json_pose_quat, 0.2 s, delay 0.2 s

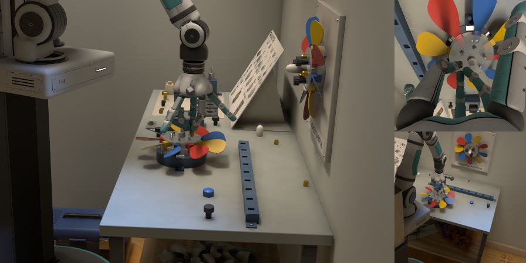R 474 119 100, 0 0 -100, -85 53 0, 9, tips 0 -12 147, 110 -36 131, 8 10 147, -7 11 147, -113 -36 129. Camera 1183 -1358 614, -40 86 -31, 90 43 3
{"arm": {"position": [0.474, 0.119, 0.100], "rotation": [0.001, -0.485, 0.874, 0.001], "gripper": 0.009, "thumb": [0.000, -0.012, 0.147], "index": [0.110, -0.036, 0.131], "middle": [0.008, 0.010, 0.147], "ring": [-0.007, 0.011, 0.147], "little": [-0.113, -0.036, 0.129]}}

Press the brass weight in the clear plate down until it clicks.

{"arm": {"gripper": 0.000, "thumb": [0.000, -0.004, 0.147], "index": [0.113, -0.037, 0.129], "middle": [0.002, 0.003, 0.149], "ring": [-0.002, 0.002, 0.149]}}
